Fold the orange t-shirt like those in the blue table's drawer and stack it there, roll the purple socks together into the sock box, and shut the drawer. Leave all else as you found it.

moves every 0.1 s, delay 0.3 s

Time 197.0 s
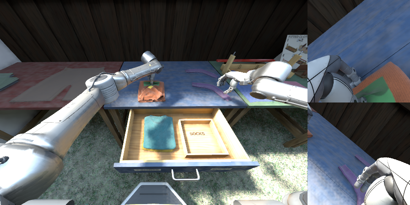C545 R607596377496598521484479596044t514521634i524580635m506581635r489581631e653548262 L498620426500598481500481402007t517458632i524437634m506432634r489433632e449565335 E500545

Lt500487495i499508497m500504499r500502499
L498499497t502478490i498514495m500507498
Lt502477489i498515494m500507498r500502500
Lt503473485i497518492m499508497r500502500
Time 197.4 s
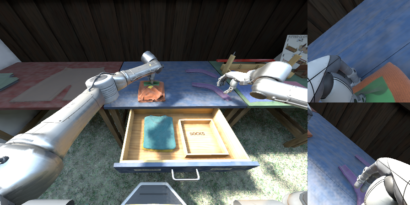C545 R607596377496598521484479596044t514521634i524580635m506581635r489581631e653548262 L498620426500598481500481402003t518455631i524438634m506434634r489436632e449565335 E500545

L499499497t503472485i497520492m499508497r500502500
Lt503471484i498521491m499508497r500502500
Lt503471484m500508497r500502500
L499500498t503470484i497522490r500502500
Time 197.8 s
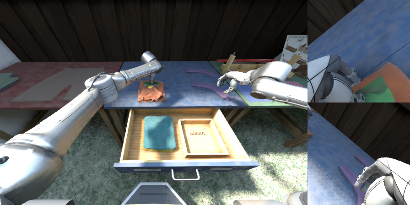C545 R607596377496598521484479596044t514521634i524580635m506581635r489581631e653548262 L498620426500598481500481402000t518453631i524438634m506438633r489439631e448565335 E500545

Lt503472485i491519492m500509497r500503500
Lt503472484
L499499498t503472484i493522490m500510496
Lt503471484i493523490m500510496r500502500
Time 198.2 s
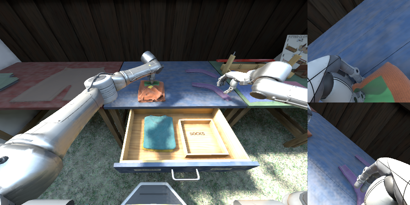C545 R607596377496598521484479596044t514521634i524580635m506581635r489581631e653548262 L498620426500598481500481402000t519451630i531441634m506440633r489441631e448565335 E500545

Lt503471483i494524489
Lt503471484
Lt503470483i497526488m500510495
Lt503470483
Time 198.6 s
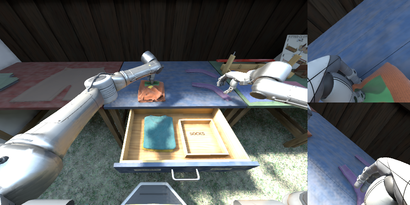C545 R607596377496598521484479596044t514521634i524580635m506581635r489581631e653548262 L498620426500598481500481402000t519450631i523437636m506441634r489443631e448565335 E500545

L499499498t503470483i495526488r500501500
L499496498502500500500t503470483e498497500
L499494497504500500500t503470482
L499492497505500500500t503470482
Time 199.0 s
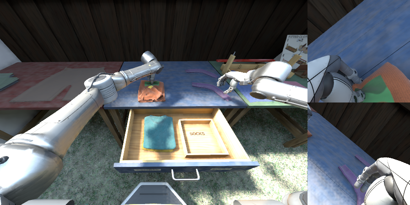C545 R607596377496598521484479596044t514521634i524580635m506581635r489581631e653548262 L498620426500598481500481402000t519450631i527438636m506441634r489444632e448565335 E500545

L499492498505500499500t503470482
L504493499504503499500t503470482
L508495499502506500500t503470482
L512497499501509500500t503470482
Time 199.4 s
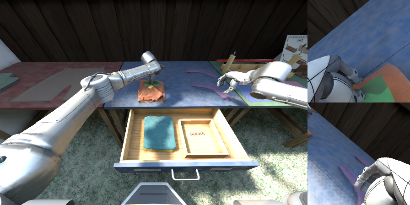C545 R607596377496598521484479596044t514521634i524580635m506581635r489581631e653548262 L498619425499599485500485401000t519450631i527438636m506441634r489445632e444565335 E500545

L515498499501511500500t503470482
L517498498500513500500t503470482
L519498497500515499500t503470482
L520499497500516499500t503470482
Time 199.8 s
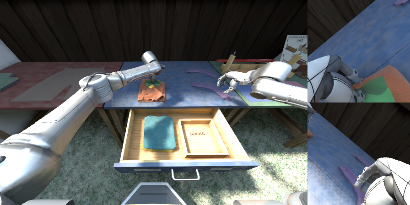C545 R607596377496598521484479596044t514521634i524580635m506581635r489581631e653548262 L501617426499599489492489401000t519450631i527439636m506440634r489445632e443564335 E500545

L522499495501516499500t503470482
L523498493501516500500t503470482
L522498492500517500500t503470482
L521498490500517500500t503470482
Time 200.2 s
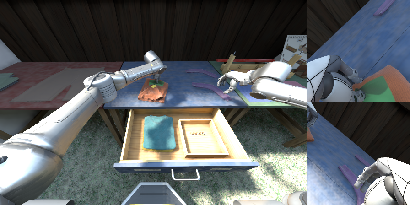C545 R607596377496598521484479596044t514521634i524580635m506581635r489581631e653548262 L509617425497599489472489405000t519450631i527439636m506441634r489445632e449564335 E500545

L520499489500517499500t503470482
L519499488500517499500t503470482
L519498487500517499500t503470482
L519498485500517500500t503470482
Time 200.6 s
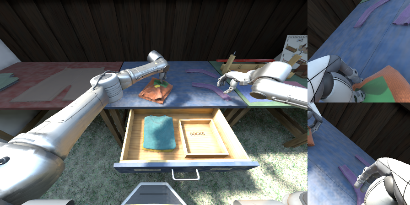C545 R607596377496598521484479596044t514521634i524580635m506581635r489581631e653548262 L519617423494599491450489414000t519450631i527439636m506440634r489445632e455563335 E500545

L517498484500516500500t503470482m500511495r500501500
L516499483500515500500t503470482
L514499483500515499500t503470482
L511499484500514499500t503470482e508496500
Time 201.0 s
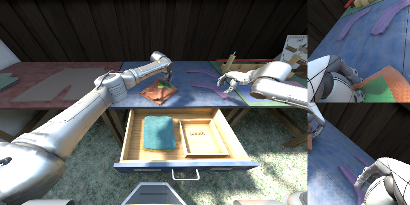C545 R607596377496598521484479596044t514521634i524580635m506581635r489581631e653548262 L527617418493599492430489429000t519450631i527439636m506440634r489445632e459562334 E500545

L509499486500511500500t503470482e507496499
L505498491500506500500t503470482
Lt503470482
Lt503470482
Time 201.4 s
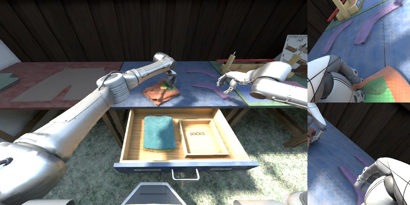C545 R607596377496598521484479596044t514521634i524580635m506581635r489581631e653548262 L533617412492599494417490446000t519450631i527439636m507440634r489446632e461562334 E500545

Lt503470482
Lt503470482
Lt503470482
L498498498t503470482
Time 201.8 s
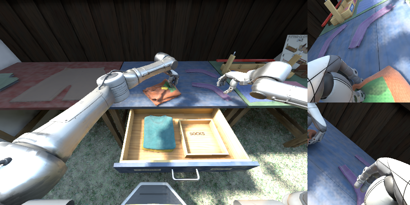C545 R607596377496598521484479596044t514521634i524580635m506581635r489581631e653548262 L535617410491599495414490450000t519450631i527439636m507440634r489446632e461562334 E500545

Lt503470482
Lt503470482
L498499497500501500500t503470482
Lt503470482
Lt503470482
Lt503470482
L502499493500504500500t503470482
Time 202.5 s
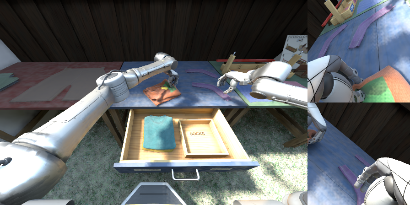C545 R607596377496598521484479596044t514521634i524580635m506581635r489581631e653548262 L535617410491599495414490450000t519450631i527439636m507440634r489446632e461562334 E500545

L507499486500511500500t503470482
L510499480501515499500t503470482
L511498478501516499500t503470482
L508498478500516499500t503470482
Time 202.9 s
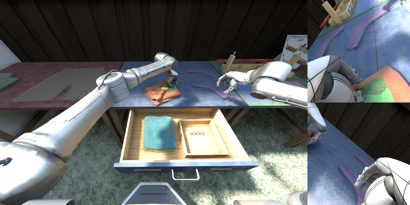C545 R607596377496598521484479596044t514521634i524580635m506581635r489581631e653548262 L535617410491599495413489452000t519450631i527439636m507440634r489446632e461562334 E500545

L508498477499517499500t503470482
L507499477500516499500t503470482
L506499476500516499500t503470482
L503499477499516499500t503470482
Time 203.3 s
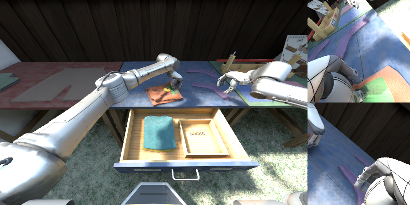C545 R607596377496598521484479596044t514521634i524580635m506581635r489581631e653548262 L540617401491600498403491475000t519450631i527439636m507440634r489446632e460563334 E500545

L502498476499516499500t503470482
L501498476499516499500t503470482
L500499476499516499500t503470482
L498499477499516499500t503470482
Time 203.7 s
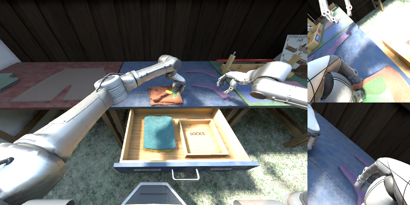C545 R607596377496598521484479596044t514521634i524580635m506581635r489581631e653548262 L542617393492600500400492496000t519450631i527439636m507440634r489446632e458565334 E500545

L497499477499516499500t504470482e498500500
L496499477499516499500t504470482
L495498477500516499500t504470482
L494499477499516500500t504470482
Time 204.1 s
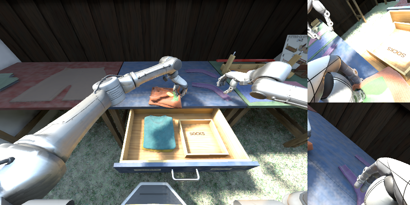C545 R607596377496598521484479596044t514521634i524580635m506581635r489581631e653548262 L543617382494600502403493521000t519450631i527439636m507440634r489446632e456567334 E500545

L492499477499516500500t504470482
L491499478499516500500t504470482
L490499479499516499500t504470482
L489499479499516499500t504470482
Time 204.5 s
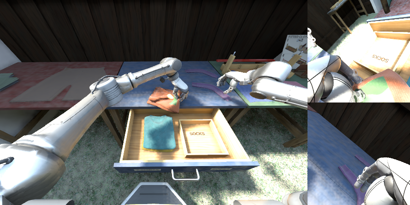C545 R607596377496598521484479596044t514521634i524580635m506581635r489581631e653548262 L541617373495600503410494543000t519450631i527439636m507440634r489446632e453568334 E500545

L488499479499516500500t504470482
L486499481499516500500t504470482
L485499481499517500500t504470482
L484499482499517500500t504470482
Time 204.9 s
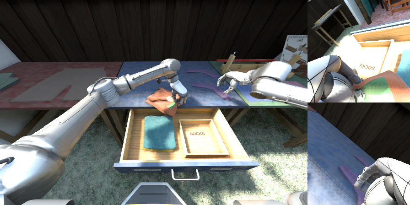C545 R607596377496598521484479596044t514521634i524580635m506581635r489581631e653548262 L538617366497600503421496561000t519450631i527439636m507440634r489446632e449570334 E500545

L484499483498516500500t504470482
L483499485498515500500t504470482e497498501
L482499485499516500500t504470482
L481499486499516500500t504470482
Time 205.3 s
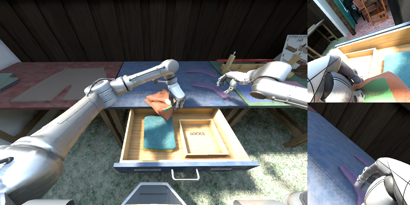C545 R607596377496598521484479596044t514521634i524580635m506581635r489581631e653548262 L531617358498600503439496580000t519450631i527439636m507440634r489446632e446571334 E500545

L480499487499516500500t504470482
L479499489499516500500t504470482
L479499489499516501500t504470482
L479499490499516501500t504470482e494493501
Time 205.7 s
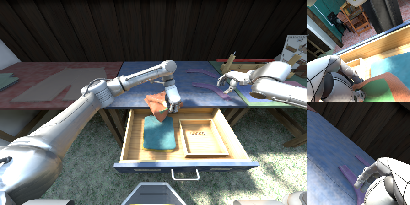C545 R607596377496598521484479596044t514521634i524580635m506581635r489581631e653548262 L524617352500600502459498591000t519450631i527439636m507440634r489446632e442571334 E500545

L478499492499516501500t504470482e494486503
L477499494499516501500t504470482e494481504
L478499495499516500500t504470482e493482503
L484499496499511500500t504470482e496487502
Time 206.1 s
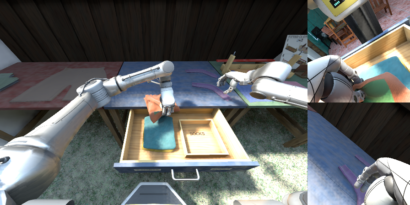C545 R607596377496598521484479596044t514521634i524580635m506581635r489581631e653548262 L517617348500600501478499598000t519450631i527439636m507440634r489446632e439571334 E500545

L492498498499505500500t504470482e500493501
Lt504470482
Lt504470482
L499500499500500501500t504470482
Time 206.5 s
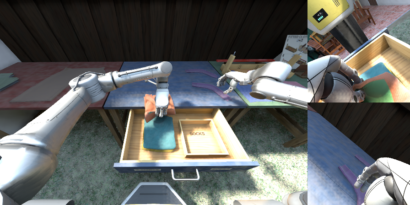C545 R607596377496598521484479596044t514521634i524580635m506581635r489581631e653548262 L509617346501600500499500600000t519450631i527439636m507440634r489446632e435564335 E500545

Lt504470482
L499499497500501500500t504470482
L498500492501502500500t504470482
L496501487502504500500t504470482
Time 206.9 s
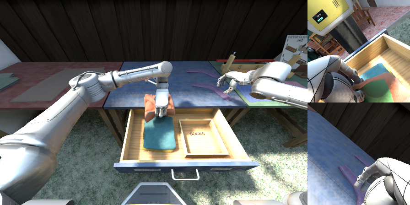C545 R607596377496598521484479596044t514521634i524580635m506581635r489581631e653548262 L509617346500600500500500600000t519450631i527439636m507440634r489446632e435563335 E500545

L496501485502504500500t504470482
L496501485502504499500t504470482
L496502486501504500500t504470482
L496502486501504500500t504470482
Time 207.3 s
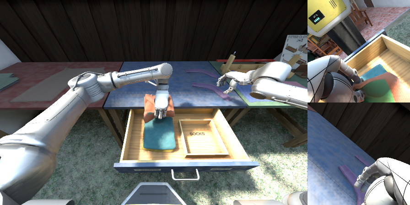C545 R607596377496598521484479596044t514521634i524580635m506581635r489581631e653548262 L508617343500600502504498600000t519450631i527439636m507440634r489446632e434564335 E500545

L496501486501504500500t504470482
L497501485502504500500t504470482
L498502484502503500500t504470482
L500504484503501499500t504470482
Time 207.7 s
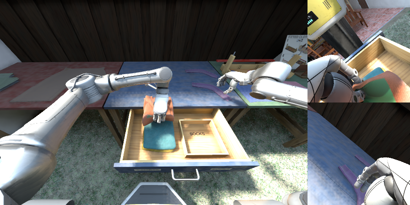C545 R607596377496598521484479596044t514521634i524580635m506581635r489581631e653548262 L507618337500600504509496599000t519450631i527439636m507440634r489446632e431565335 E500545

L500505484503500499500t504470482
L500505484502500499500t504470482e496502499
L500504484502500500500t504470482
L500504484503500500500t504470482
